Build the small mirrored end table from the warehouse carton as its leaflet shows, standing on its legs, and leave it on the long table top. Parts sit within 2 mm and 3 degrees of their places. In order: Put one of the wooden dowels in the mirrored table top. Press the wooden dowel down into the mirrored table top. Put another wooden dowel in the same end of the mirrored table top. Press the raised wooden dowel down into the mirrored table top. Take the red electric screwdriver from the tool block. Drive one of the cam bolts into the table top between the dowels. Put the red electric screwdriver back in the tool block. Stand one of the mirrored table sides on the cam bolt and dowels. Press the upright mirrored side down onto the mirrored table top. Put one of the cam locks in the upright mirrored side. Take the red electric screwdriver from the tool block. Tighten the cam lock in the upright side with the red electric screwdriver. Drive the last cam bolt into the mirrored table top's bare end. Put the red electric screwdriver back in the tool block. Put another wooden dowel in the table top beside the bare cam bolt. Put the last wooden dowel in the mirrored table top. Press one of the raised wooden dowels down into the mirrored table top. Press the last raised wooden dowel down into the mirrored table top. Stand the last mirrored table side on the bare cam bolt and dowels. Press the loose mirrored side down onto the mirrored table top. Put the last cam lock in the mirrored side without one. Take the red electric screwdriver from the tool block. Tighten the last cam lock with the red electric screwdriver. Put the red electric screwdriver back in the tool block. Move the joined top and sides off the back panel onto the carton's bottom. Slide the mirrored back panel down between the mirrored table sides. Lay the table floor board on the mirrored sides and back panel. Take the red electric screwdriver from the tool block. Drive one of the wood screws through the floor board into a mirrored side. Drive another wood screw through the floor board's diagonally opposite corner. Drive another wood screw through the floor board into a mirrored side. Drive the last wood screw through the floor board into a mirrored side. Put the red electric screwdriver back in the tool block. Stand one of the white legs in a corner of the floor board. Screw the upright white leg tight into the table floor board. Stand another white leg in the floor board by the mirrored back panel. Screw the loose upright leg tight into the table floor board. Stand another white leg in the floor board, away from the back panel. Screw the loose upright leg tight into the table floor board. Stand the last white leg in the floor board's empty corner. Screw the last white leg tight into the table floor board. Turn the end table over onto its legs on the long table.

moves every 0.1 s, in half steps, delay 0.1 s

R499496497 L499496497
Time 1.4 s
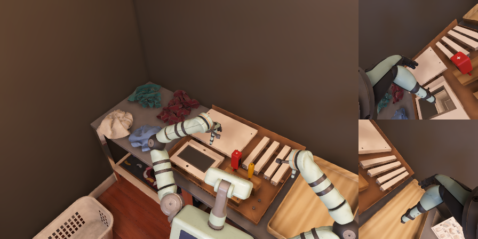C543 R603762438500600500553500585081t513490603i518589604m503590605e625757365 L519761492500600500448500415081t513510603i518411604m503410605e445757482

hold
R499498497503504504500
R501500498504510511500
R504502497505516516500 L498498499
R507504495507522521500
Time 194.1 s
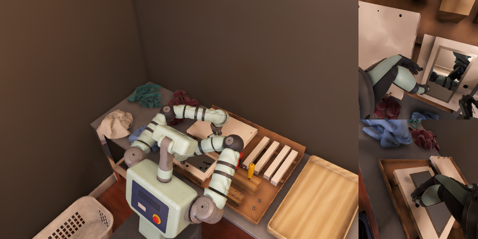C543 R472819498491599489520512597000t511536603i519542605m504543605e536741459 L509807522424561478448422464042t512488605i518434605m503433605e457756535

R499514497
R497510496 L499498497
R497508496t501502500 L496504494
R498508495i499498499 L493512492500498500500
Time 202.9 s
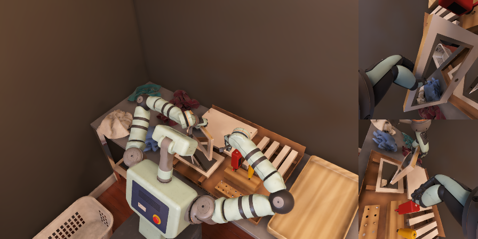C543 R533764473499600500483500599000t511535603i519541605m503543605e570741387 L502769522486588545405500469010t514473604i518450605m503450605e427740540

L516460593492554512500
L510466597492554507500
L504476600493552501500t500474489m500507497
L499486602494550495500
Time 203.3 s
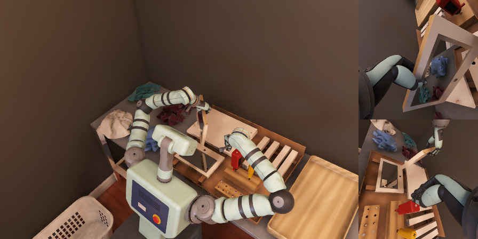C543 R533764473499600500483500599000t511535603i519541605m503543605e570741387 L506761542495590543401490510010t514473604i518450605m503450604e424753546

L494496602494550490500
L491506603495548487500
Rt501503499 L490516602496544480500
L488524597498540477500
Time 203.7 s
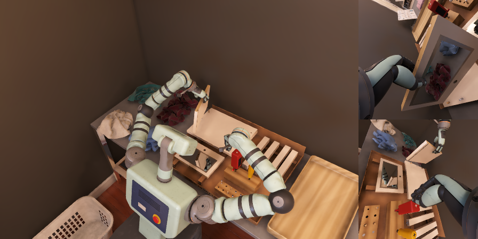C543 R533764473500600500483500599000t511535603i519541605m503543605e570741387 L506761566517592534411499546010t513473604i518450605m503450605e424763548

L486532582498536477500
Rt501503500 L487536567498528477500
L491534545500518482500
L495530520502510492500
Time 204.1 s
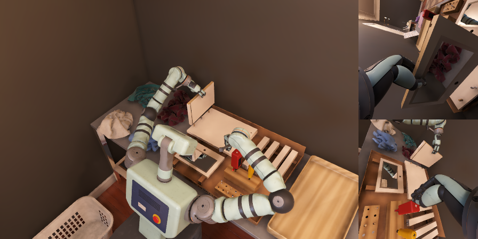C543 R533764473500600500483500599000t511535603i519541605m503543605e570741387 L504769585541588523428516568010t512473604i518450605m503449605e428771549

L496518503
L499508497503500499500
hold
L498496495
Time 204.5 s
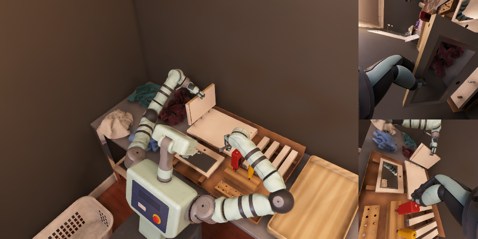C543 R533764473500600500483500599000t511536604i519541605m503543605e570740387 L504775589546586522432519571011t512473604i518450605m503449605e428774549

hold
hold
hold
hold
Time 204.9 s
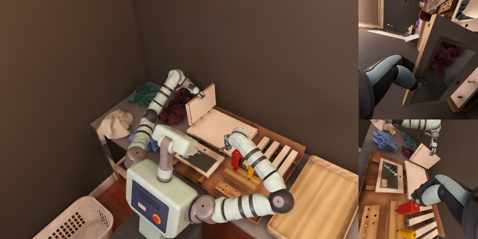C543 R533764473499600500483500599000t511536604i519542605m503543605e570741387 L504775589546586522432518571011t512473604i518450605m503449605e428774549

hold
L496492494
hold
Lt504474489
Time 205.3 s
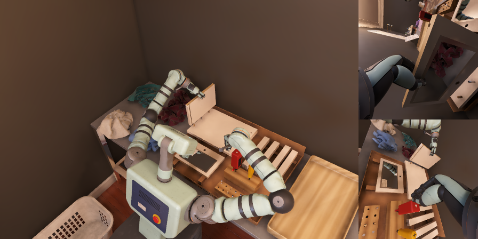C543 R533764473499600500483500599000t511536604i519542605m503543605e570741387 L504775588546586522432518571011t512473604i518450605m503449605e428774549

hold
hold
Lt505464481i498522489m501512495
Lt505462478i498524487m501513494
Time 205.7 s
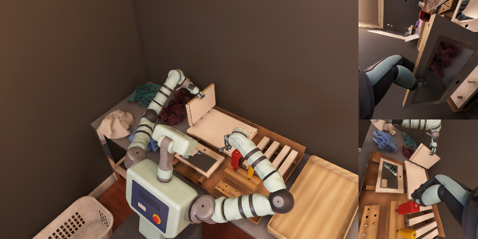C543 R533764473500600500483500599000t511536604i519542605m503543605e570741387 L504775588546586522432518571011t512473604i518450605m503449605e428774549

Lt506461477i498525487m501514494
hold
Rt501502499
Li498526486
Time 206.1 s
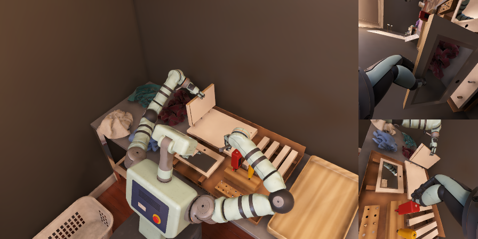C543 R533764473500600500483500599000t511536604i519542605m503543605e570741387 L504775588546586522432518571010t512472604i518450605m502450605e428774549

Lt500478493i500507499m501507498
Lt500480494i500502500m502516490
hold
hold
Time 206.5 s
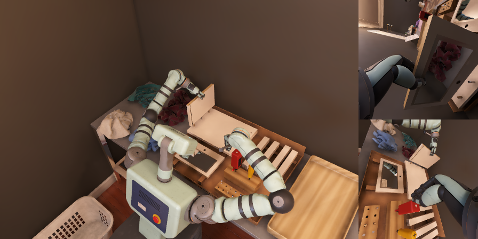C543 R533764473500600500483500599000t511536603i519541605m503543605e570741387 L504775588546586522432518571011t512472605i518449606m503449606e428774549

Lt499480494i500505499
Lm500514492
Li500504499
hold
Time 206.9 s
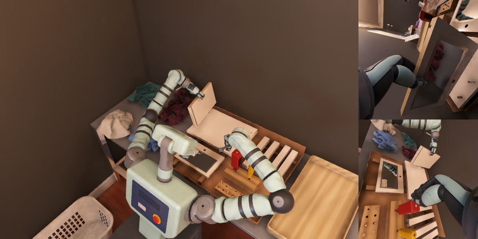C543 R533764473499600500483500599000t511536603i519541605m503543605e570741387 L504775588546586522432518571011t514473606i518449606m504451604e428774549

hold
hold
L498496495501502503500
L497498496501504507500
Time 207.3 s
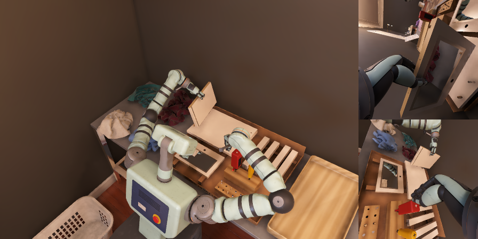C543 R533764473500600500483500599000t511536603i519541605m503543605e570741387 L504775588546586522432518571011t514473606i518448606m502452604e428774549

L497500496504506511500
L498500495505506513500
L497502496505506513500
L496502496505508513500
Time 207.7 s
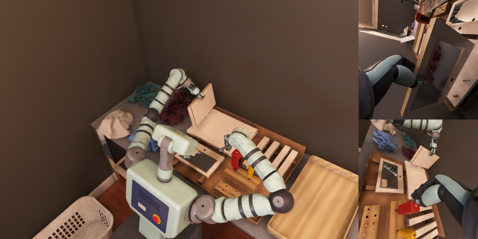C543 R533764473500600500483500599000t511536603i519541605m503543605e570741387 L504776588540589522434511574011t514473606i518448606m502452604e431771548

L496500494503506513500
L496498496502504510500
hold
L498494495
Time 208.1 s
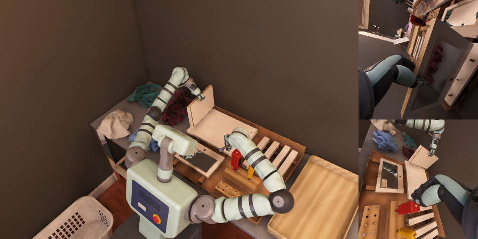C543 R533764473500600500483500599000t511536603i519541605m503543605e570740387 L503778588532592522436504577010t515473606i518448606m502452604e436767547

hold
hold
hold
L498494495503502504500
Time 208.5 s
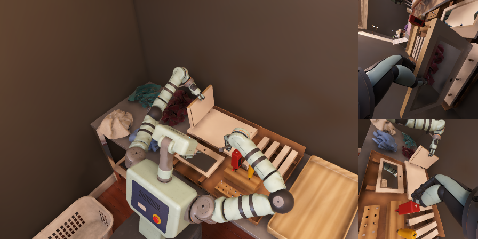C543 R533764473499600500483500599000t511536603i519541605m503543605e570741387 L503778588532592522437504577010t515473606i518448606m502452604e436767547

L498494495503504508500
L500492496504506511500
L498492495504506511500
L497492492
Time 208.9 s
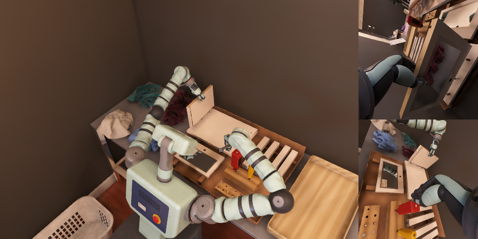C543 R533764473500600500483500599000t511536603i519541605m503543605e570741387 L504778589528593522439499579010t515473606i518448606m502452604e440763545

hold
hold
hold
hold
